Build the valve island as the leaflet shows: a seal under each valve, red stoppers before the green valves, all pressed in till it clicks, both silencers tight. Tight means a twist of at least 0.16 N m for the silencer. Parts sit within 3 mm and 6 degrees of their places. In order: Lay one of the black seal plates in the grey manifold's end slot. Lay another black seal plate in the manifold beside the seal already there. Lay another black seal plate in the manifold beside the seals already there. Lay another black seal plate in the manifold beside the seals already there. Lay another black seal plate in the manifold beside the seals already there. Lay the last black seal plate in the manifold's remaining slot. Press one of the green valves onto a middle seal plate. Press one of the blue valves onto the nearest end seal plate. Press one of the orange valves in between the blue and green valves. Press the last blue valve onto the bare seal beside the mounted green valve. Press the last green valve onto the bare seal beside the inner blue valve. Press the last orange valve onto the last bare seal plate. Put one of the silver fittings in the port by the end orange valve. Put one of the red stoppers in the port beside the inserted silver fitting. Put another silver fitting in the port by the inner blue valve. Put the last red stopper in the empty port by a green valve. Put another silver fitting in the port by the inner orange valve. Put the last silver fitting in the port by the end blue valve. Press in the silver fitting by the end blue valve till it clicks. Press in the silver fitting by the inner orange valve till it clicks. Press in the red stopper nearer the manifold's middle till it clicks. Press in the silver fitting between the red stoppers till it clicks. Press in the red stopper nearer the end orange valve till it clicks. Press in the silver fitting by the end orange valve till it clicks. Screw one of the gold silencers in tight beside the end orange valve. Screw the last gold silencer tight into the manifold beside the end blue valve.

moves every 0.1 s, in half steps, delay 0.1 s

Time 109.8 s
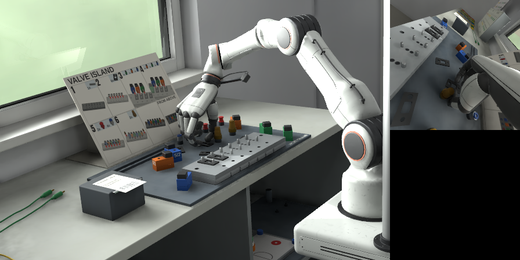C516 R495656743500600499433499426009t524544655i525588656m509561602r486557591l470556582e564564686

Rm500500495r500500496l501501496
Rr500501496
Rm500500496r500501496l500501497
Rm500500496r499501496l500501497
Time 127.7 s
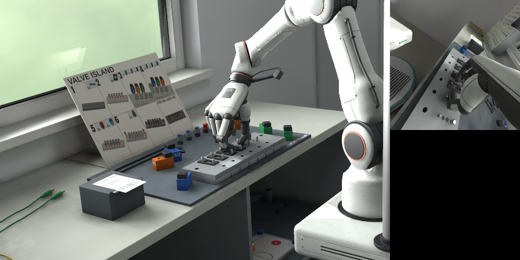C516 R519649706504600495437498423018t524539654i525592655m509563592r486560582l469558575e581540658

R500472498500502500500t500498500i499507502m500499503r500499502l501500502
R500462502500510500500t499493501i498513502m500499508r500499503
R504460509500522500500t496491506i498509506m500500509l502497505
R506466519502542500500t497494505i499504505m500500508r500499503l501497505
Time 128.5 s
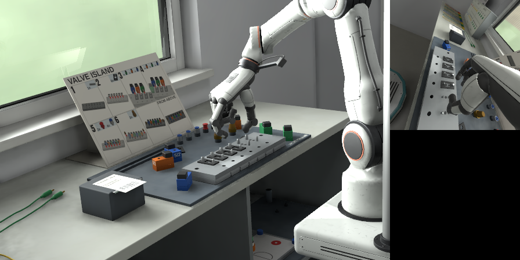C516 R520639712504600494409501459033t520529660i522605662m509562604r486558588l470555581e589536648

R513498540508588501500t502499500r500500503l501500502
R513498538508582499500r500500503
R510496535508574499500
R508498531506564501500r500499502
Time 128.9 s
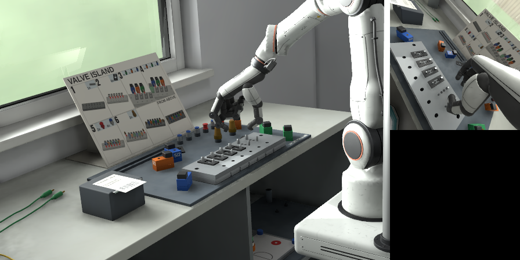C516 R522638721502600495403503524034t522528661i522605662m509562605r486558592l470555584e595533635

R507498527506556501500
R506500523506550499500
R506500521506544497500
R504498520506542497500
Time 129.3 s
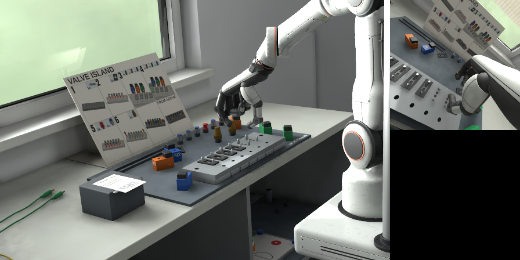C516 R524638727501600496423503564034t522528661i522605662m509562605r486557594l470555584e598533629

R504498520504540499500
R503500518504538499500
R506500519504538497500
R506500519504540497500
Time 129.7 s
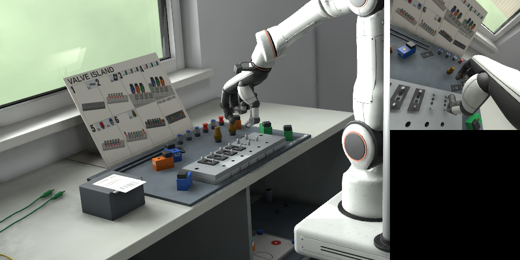C516 R525638732500600498446502584034t522528661i522605662m509562605r486557594l470555584e598533628

R506500521504542499500
R506500523502548498500
R507498527502552498500
R506500531504556497500
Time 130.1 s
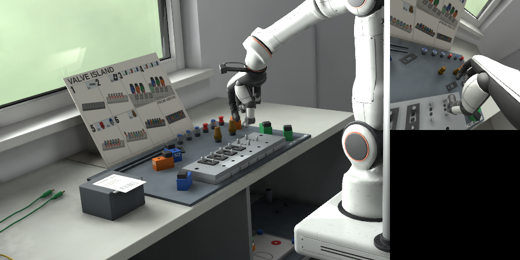C516 R526638737500600498476502597034t522528661i522604662m509562605r486557594l470555584e596533631

R508500531504560497500
R507500529502560498500
R507500525502548498500
R506500519502534498500
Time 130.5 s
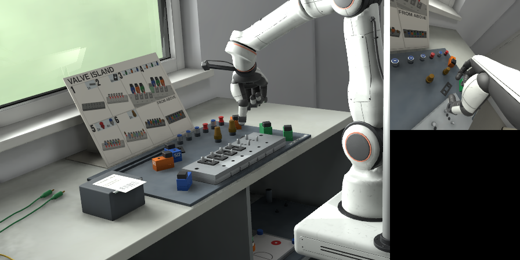C516 R528638743499600500519501598034t522528661i522604662m509562605r486557594l470555584e590534638

R503500508502518498500
hold
hold
hold
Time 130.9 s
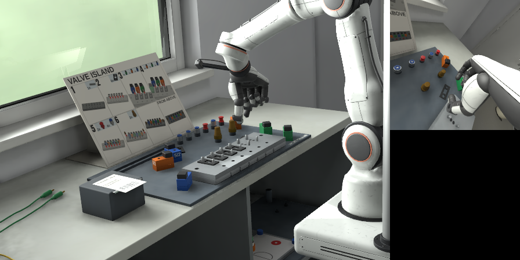C516 R528638746500600501535499594034t522528661i522604662m509562605r486557594l470555584e586535642

R496512503
R492524503500500498500
R492536501
R496540501
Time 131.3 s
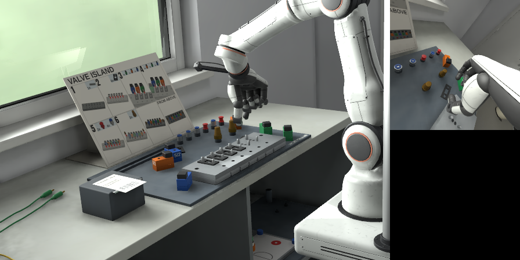C516 R527641746501600500535499594034t522528661i522604662m509562605r486557594l470555584e584535643

R500544500
R502544500
R502534500
R502522500
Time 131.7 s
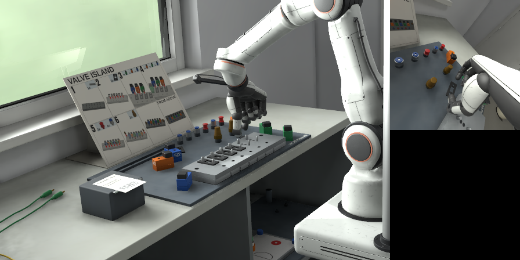C516 R527650746502600500535499594034t522528661i522604662m509562605r486557594l470555584e581537647

R502514498
R502512498
hold
R502506500t502503495i501497495
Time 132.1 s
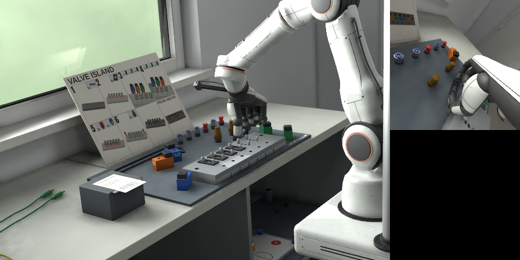C516 R527654746501600500535499594033t521529661i522604662m509562605r486557594l470555584e580537648

R502508500t502505494i501495494
R502508500i501496496
R500504500i501496499
Rt499499503i500499500r500500499
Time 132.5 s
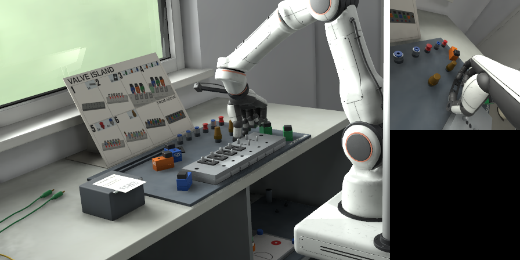C516 R527655746501600500535499594028t523532655i523601657m509562605r486557594l470555584e579537649

Rt499502503i500496499m500500497r500500497l500501498
Rt500504502m500499495r500500496l501500496
Rt500503501i500497499r500500496l501501496
Rm500500495r500500496l501501496
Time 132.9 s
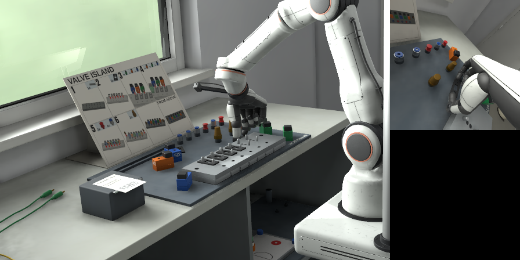C516 R526655746501600500535499594028t522532657i523601657m509562602r486557591l470555582e579537649

Rm500500496r500501496l500501497
Rm500501497
R502502500m500501498r499502498l500501498
R502490500
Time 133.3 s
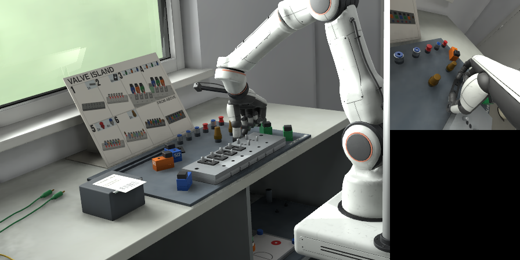C516 R526655746501600500535499594028t522532658i523601657m509562597r486558586l470557578e579537649

R504472497
R501452496500504500500t501503498i501496498m500500499r500500499
R501438492500514500500t501504498m500500498r500501498l500500499
R501442482502532498500t501506496i501495499m500501497r500501497l500501498
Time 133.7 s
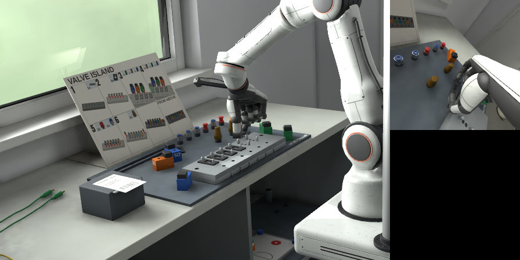C516 R527650746501600500536499593028t523532658i523600657m509562596r486559585l470557577e581537647

R499454472502548498500t501507496i501495499m500501497r500501497l500501498
R498472464502562498500m500501497r500501497l500501498
R499488460500570498500i500493498m500500497l500501498
R498498456500576498500
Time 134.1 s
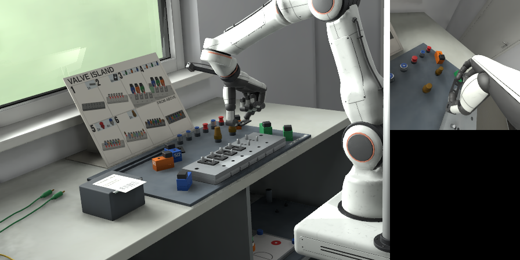C516 R527640741502600502564497576029t524532656i524601657m509564592r486560582l469559574e579537646

R500500455502576498500i501493498r499501498
R500500453502576498500
R500500453500578500500
R500502455500578500500
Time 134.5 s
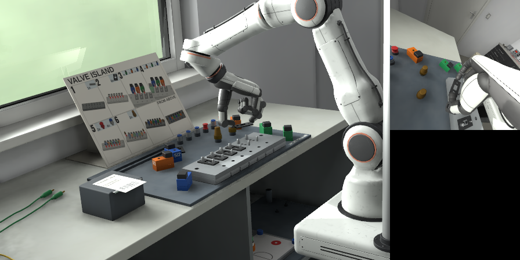C516 R527639732504600504595495530029t524532656i523601657m509563590r485561580l469559573e569541652

R502502457500574500500
R501502459500570502500
R501502461500564502500
R502504465500554500500
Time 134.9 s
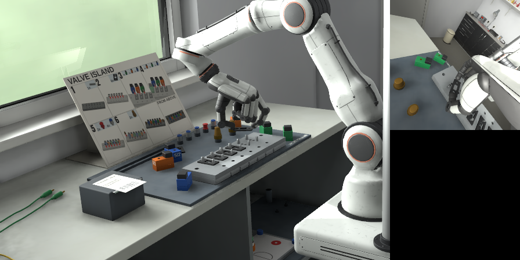C516 R526639723505600504597496475029t524532656i523601657m509563590r485561580l468559573e564545658

R503506471500546500500
R502512477500536502500
R501514484498526502500
R503510491498514502500
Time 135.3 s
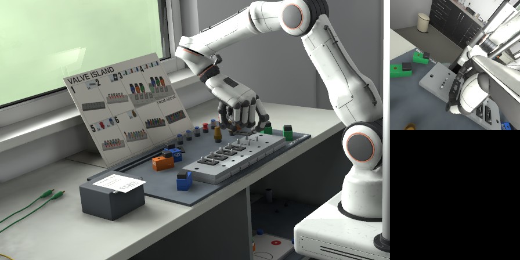C516 R526641716506600505582497443029t524532656i523601657m509563590r485561580l468559573e564547661

hold
hold
hold
hold
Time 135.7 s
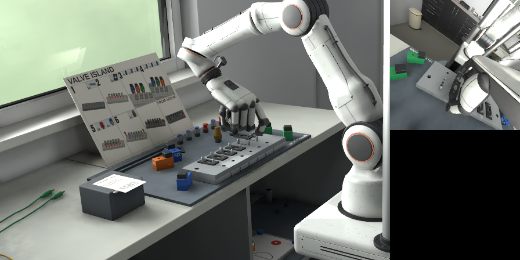C516 R526642715506600504579498438029t524532656i523601657m509563590r485561580l468559573e564547661

R502500498498498500500
R499504496498496498500
R500506498
R502506500
R502506500
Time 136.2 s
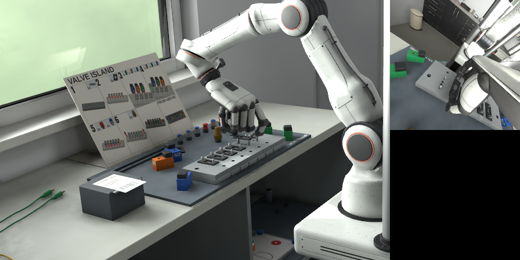C516 R526643715506600502580496440029t524532656i523601657m509563590r485561580l468559573e563547662

R502510500
R502512498
R502512498
R502510500
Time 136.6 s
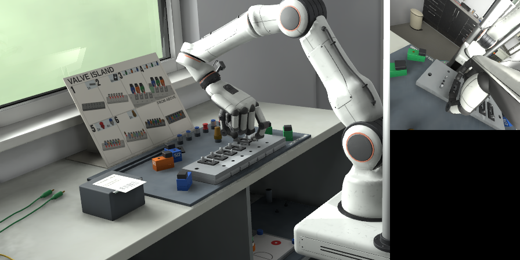C516 R526646715507600502580496440029t524532656i523601657m509563590r485561580l468559573e563548662

R502510500t499507498m500501499
hold
hold
hold
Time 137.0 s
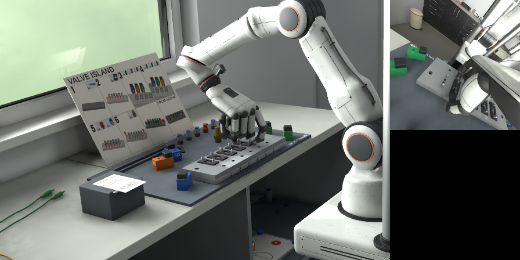C516 R526648715507600503580496440030t523532656i523601657m509564589r485561580l468559573e562548663

hold
hold
R502498498
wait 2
R502496498t500503499i501497499
R502492498t499500500i500499500
R502484498t499499501i499501502
R502476498t498499502i499502504
